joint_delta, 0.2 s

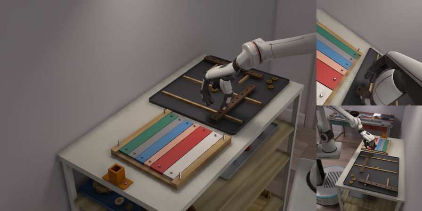R joints 24 -11 128 2 29 -20, 523 -166 97, 3 0 -100, 95 -32 2, 39, tips 21 37 176, 34 97 178, 9 97 178, -14 57 94, -30 56 85. Torso joints 379. Base. Camera 121 1349 1132, 33 -77 -55, -93 -37 -4

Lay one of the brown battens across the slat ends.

R582519483604518325499t500499500i500500500m500499500r500500500l501500500
